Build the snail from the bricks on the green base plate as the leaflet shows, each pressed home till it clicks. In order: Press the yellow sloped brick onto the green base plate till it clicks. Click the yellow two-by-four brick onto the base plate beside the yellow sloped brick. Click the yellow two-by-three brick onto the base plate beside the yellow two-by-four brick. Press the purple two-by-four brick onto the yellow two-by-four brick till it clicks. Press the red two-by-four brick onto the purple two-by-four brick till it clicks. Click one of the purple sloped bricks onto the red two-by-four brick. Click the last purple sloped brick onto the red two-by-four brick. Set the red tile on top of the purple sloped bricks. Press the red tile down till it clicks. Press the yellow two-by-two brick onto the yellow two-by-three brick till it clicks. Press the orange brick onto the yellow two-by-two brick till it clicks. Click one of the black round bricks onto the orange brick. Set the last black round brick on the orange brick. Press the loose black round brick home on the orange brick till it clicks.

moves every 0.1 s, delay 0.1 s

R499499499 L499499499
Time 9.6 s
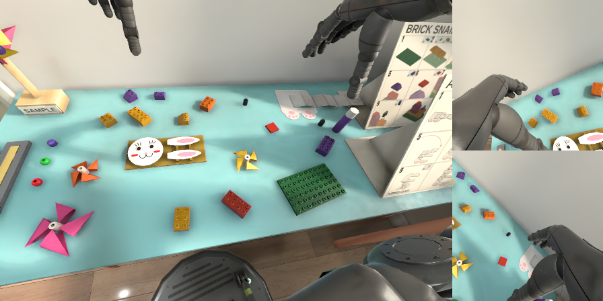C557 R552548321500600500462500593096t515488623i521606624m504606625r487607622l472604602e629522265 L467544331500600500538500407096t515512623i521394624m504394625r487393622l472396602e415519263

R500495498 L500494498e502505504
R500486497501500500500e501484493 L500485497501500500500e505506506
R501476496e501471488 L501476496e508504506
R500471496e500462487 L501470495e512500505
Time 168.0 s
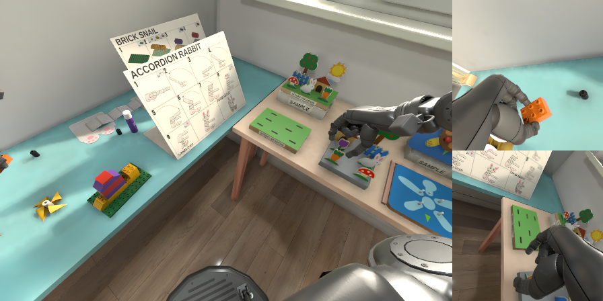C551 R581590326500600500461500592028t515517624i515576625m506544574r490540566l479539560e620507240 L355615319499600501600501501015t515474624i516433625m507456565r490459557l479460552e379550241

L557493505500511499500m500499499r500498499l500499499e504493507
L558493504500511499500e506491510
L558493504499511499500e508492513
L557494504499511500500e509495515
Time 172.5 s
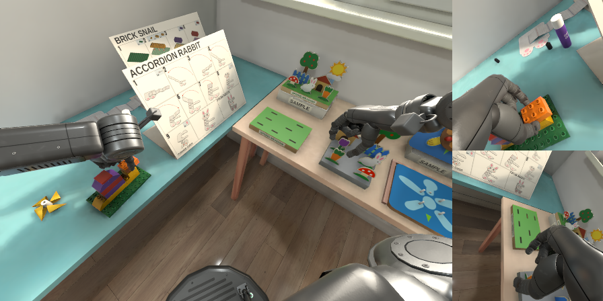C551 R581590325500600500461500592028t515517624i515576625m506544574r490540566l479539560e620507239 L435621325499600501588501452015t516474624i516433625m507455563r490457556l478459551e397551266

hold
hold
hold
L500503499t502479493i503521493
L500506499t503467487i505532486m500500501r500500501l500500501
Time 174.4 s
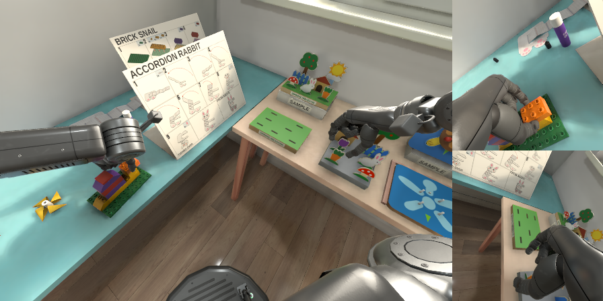C551 R581590326500600500461500592028t515517624i515576625m506544574r490540566l479539560e620507240 L435623325499600501588501452014t516472624i516433625m507455562r490457556l478459551e398552266

L499501499t502480494i503521494
L499500499t499500500i500501500
Lt500501500i500499500
L499500499t500501500i500499500
Lt500501500i500498500
L500497499t500502500i500498500
L500489499t500509500i500491500m500501504r500502503l500500502
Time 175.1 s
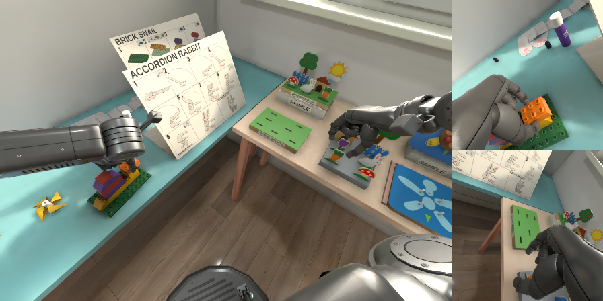C551 R581590326500600500461500592028t515517624i515576625m506544574r490540566l479539560e620507240 L435623325499600501588501452018t516475624i516430626m507455562r490457556l478459551e398552266

L497480500500501500500m500501506r500501503l500501503
L486472502500503500500t500506500i500495500m499499507r500502506l501502506e490482489
L472469505500504500500i499500500m499500506r500501504l500501504e484480482
L458476508500506500500t499500500m500500505e479487476
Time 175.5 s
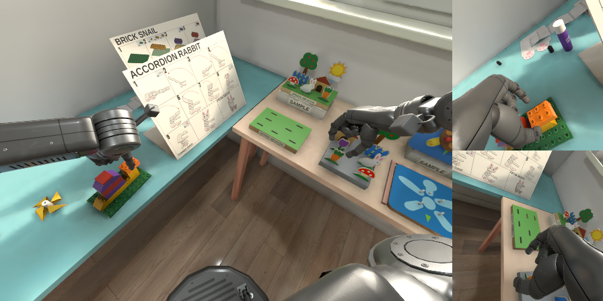C551 R581590325500600500461500592028t515517624i515576625m506544574r490540566l479539560e620507240 L433616325499600501587501451030t516483624i516422626m507456568r490458559l478460554e396548264

L449487510500508499500m500501504r500500502l500500502e476496472
L444497511500509499500r500500502e477501472
L443501512500509500500t500499500e480503474
L444503512500509500500m500500501r500500502l500500502e484506478
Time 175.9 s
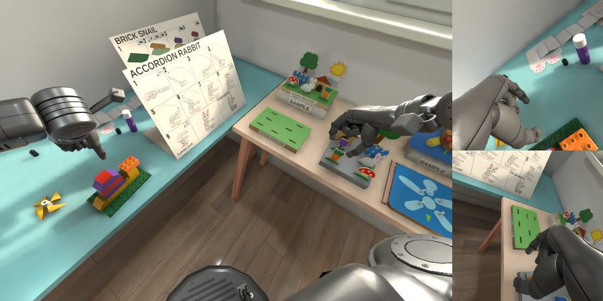C551 R581590325500600500461500592028t515517624i515576625m506544574r490540566l479539560e620507240 L415610329500600500582500442029t515483624i515423626m506456573r490459563l478460557e387544253

L445506511500509500500e486508480
L445507510500509500500e489508484
L444508510500509500500r500501501l501501501e491508486
L444507511501508500500e494507491
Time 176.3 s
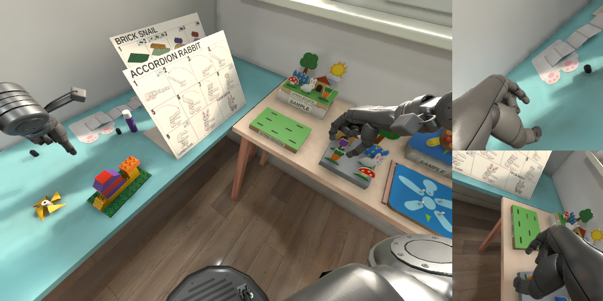C551 R581590325500600500461500592028t515517624i515576625m506544574r490540566l479539560e620507240 L392612334500600499574499432028t515483624i515423626m506457574r490459565l478460559e381547245

L445507511501508501500
L445508511500509501500
L445509511500509500500
L448511511500508500500
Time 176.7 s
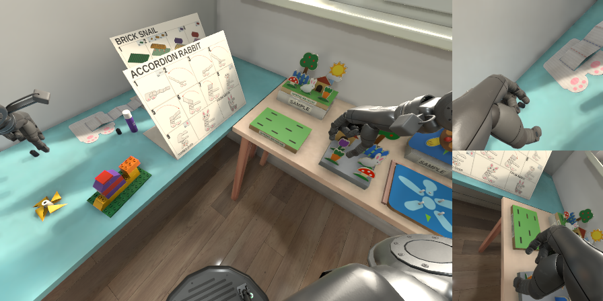C551 R581590326500600500461500592028t515517624i515576625m506544574r490540566l479539560e620507240 L370615339500600499565499424028t515483624i515423626m506457574r490460566l479461560e380551243

L453513509501507500500
L466514507501506501500
L479513504
L492508502500502500500
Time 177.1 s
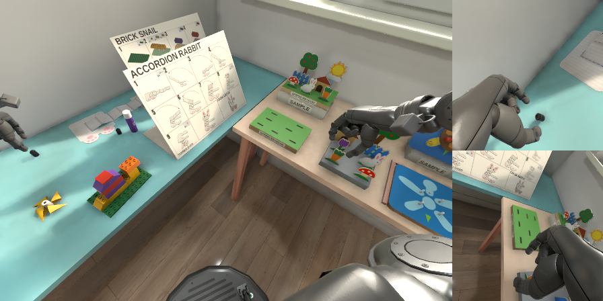C551 R581590325500600500461500592028t515517624i515576625m506544574r490540566l479539560e621507240 L351620343500600499557499418028t515483624i515423626m506457574r490460566l479461560e382558247

hold
L500499500
hold
hold
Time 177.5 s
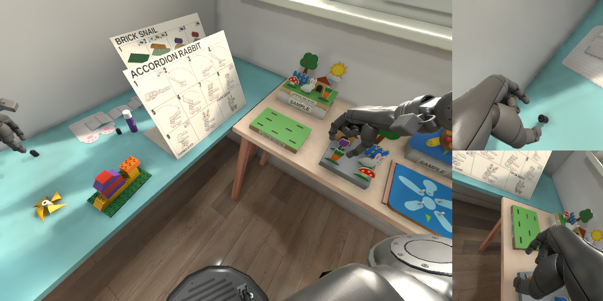C551 R581590325500600500461500592028t515517624i515576625m506544574r490540566l479539560e620507240 L349623343500600499556499417028t515483624i515423626m506457574r490460566l479461560e383560249

L502506500t500495500i500506500
L502513499501500501500
L502518499i500506500
L501518499t500496500i500504500
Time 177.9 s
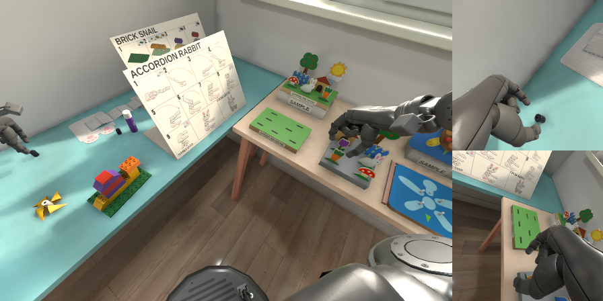C551 R581590325500600500461500592028t515517624i515576625m506544574r490540566l479539560e620507240 L349626343500600500556500417022t515479624i515428626m506457574r490460566l479461560e383561249

L501517500i500505499l500500499
L500515499t500493499i501509498m500500498r500500498l500499498e503505503
L500508499t500500499i500501500m500500501r499500500l500499500
Lt500500501m500500501r500500501
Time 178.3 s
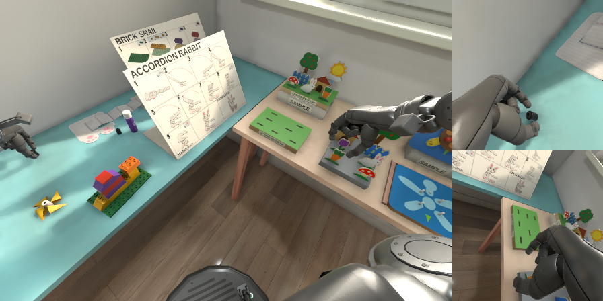C551 R581590325500600500461500592028t515517624i515576625m506544574r490540566l479539560e621507240 L350633343500600500556500417013t515474624i515435625m506457573r490460565l479461559e384565250

L500499499t500502501m500500501l500500501
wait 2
Lt500493500i500506500
hold
Lt500493500i500506500
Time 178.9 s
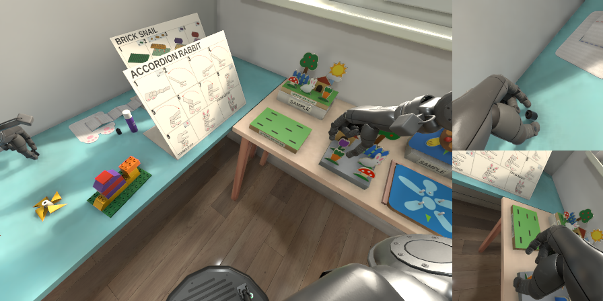C551 R581590326500600500461500592028t515517624i515576625m506544574r490540566l479539560e620507240 L350633343499600500556500417015t515474625i515432626m506457574r490460566l479461560e384565250

Lt500494500i501507500
Lt500494500i501506500
Lt500494500i501507500
Lt501494498i501507498r500500499
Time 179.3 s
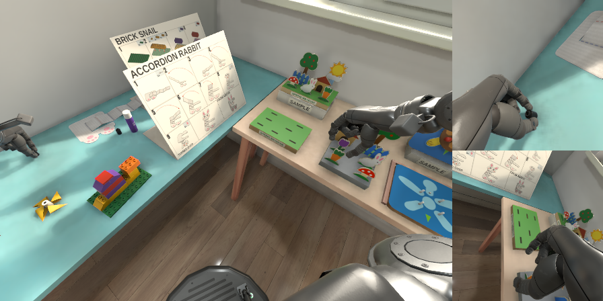C551 R581590326500600500461500592028t515517624i515576625m506544574r490540566l479539560e620507240 L350633343499600500556500417004t515467625i516439626m506457574r490460566l479461560e384565250

Lt501487495i502513495m500500497r500500497l500500497
Lt502482493i503518492l501500497
Lt502482493m500500497r500500497
L501493500t502481493i503518493m500500497r500500497l501499498
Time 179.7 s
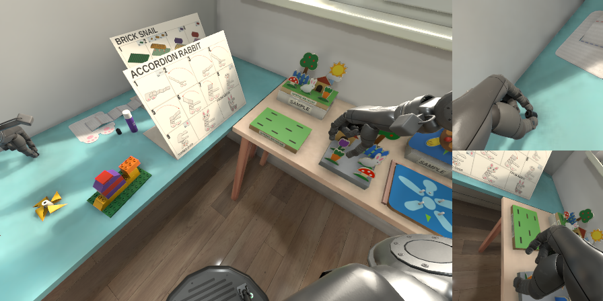C551 R581590325500600500461500592028t515517624i515576625m506544574r490540566l479539560e620507240 L350633343499600500556500417002t515466625i516441626m506457572r490460564l479461557e384565250

L502483499t501486496i502513496m500500497r500500497l501500498
L512475497500501500500t501491498i501509498m500500497r500500497l500500498
L529472494500503500500m500500497r500500497l500500498
L546474492500505500500m500500497l500500498
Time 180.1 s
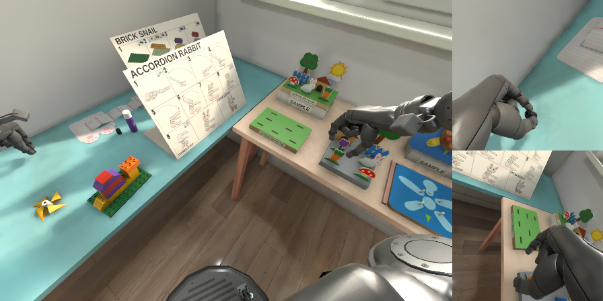C551 R581590325500600500461500592028t515517624i515576625m506544574r490540566l479539560e621507240 L351628343499600500556500417003t515466625i516441626m506456569r490460561l479460555e383561248

L554478490500506500500t502489497i502511496m500500497r500499498l500499498e490480482
L558482489500506499500t502486496i502513495m500500497r500499498l500499498e493482487
L559485489500506499500t502485495i503514495e496486491
L559487489500506499500t502483494i503516494m500499498r499499498e498490494
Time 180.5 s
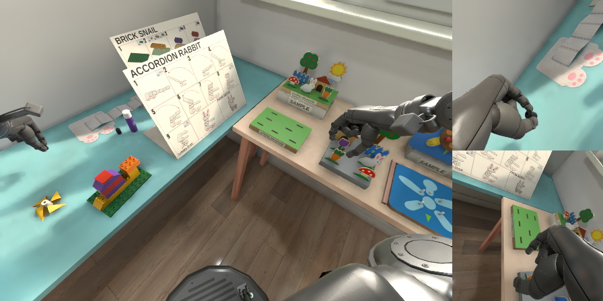C551 R581590325500600500461500592028t515517624i515576625m506544574r490540566l479539560e620507240 L372619339499600501549501413003t515466625i516441626m507456565r491459558l479459553e379553241

L560487489499507499500t502481493i503517493l500499499e500491498
L560488489499507499500i502518493r499499499e502491503
L559488490499507500500r500498499e504492507
L559489490500507500500m500500499e506492510
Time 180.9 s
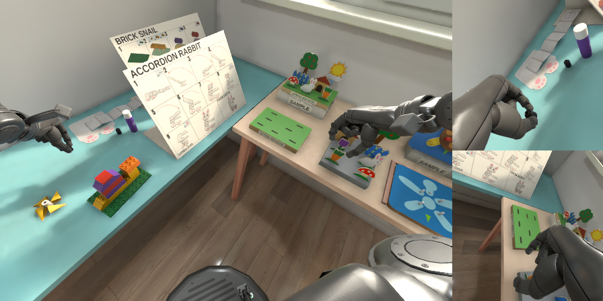C551 R581590325500600500461500592028t515517624i515576625m506544574r490540566l479539560e620507240 L395614335500600501541501409002t515465624i516441626m507455563r490459556l478458551e378550240

L559490489500506499500e508492513
L555491490500506499500
L549495491499506499500
L540497493499505500500
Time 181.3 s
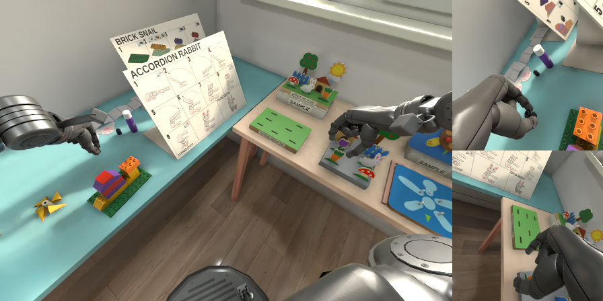C551 R581590326500600500461500592028t515517624i515576625m506544574r490540566l479539560e620507240 L418611331500600501533501406002t515465624i516441626m507455563r490457556l478458551e381547244

L533501494500503500500t502487496i502514495
L525506495500503500500t502491497i502509497
L516512496
L507512498500501499500m500500501e503503505
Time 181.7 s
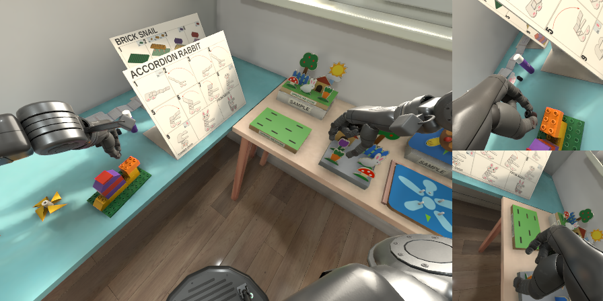C551 R581590326500600500461500592028t515517624i515576625m506544574r490540566l479539560e620507240 L432611329500600500529500404003t515465624i516441626m507455563r490457556l478458551e384547250

Lr500500501
L500501499
L499499499500500500500
hold
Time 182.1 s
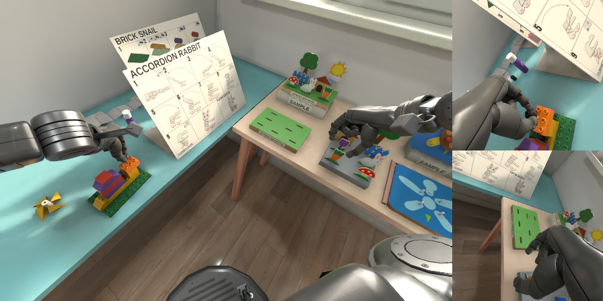C551 R581590325500600500461500592028t515517624i515576625m506544574r490540566l479539560e620507240 L435614329500600500527500404003t516466624i516441626m507455563r490457557l478458551e385548251

L499500500
L500502499500500501500
L501504499
L501504499500500501500
L500504499
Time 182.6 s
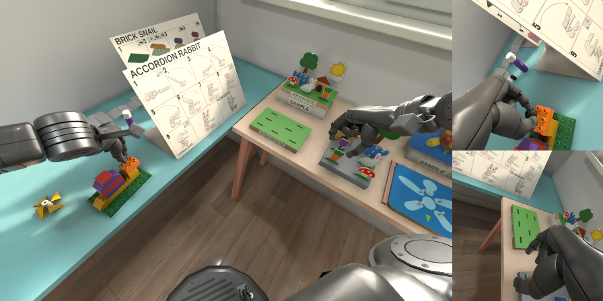C551 R581590325500600500461500592028t515517624i515576625m506544574r490540566l479539560e620507240 L435615328499600500527500404003t516466624i516441626m507455563r490457557l478458551e385548252

L499503499
L499503499
hold
Li501510497
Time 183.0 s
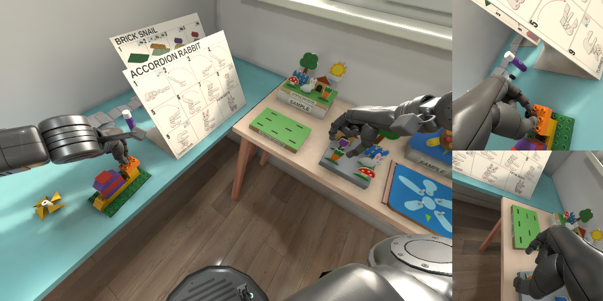C551 R581590326500600500461500592028t515517624i515576625m506544574r490540566l479539560e620507240 L435617328499600500527500404003t516466624i517441626m507455563r490457557l478458551e385549252

Lt502488497i501512496
Lt502486496i501514495r500500499
Lt502484495i502515495m500500499
L498500500t502482494i503517494
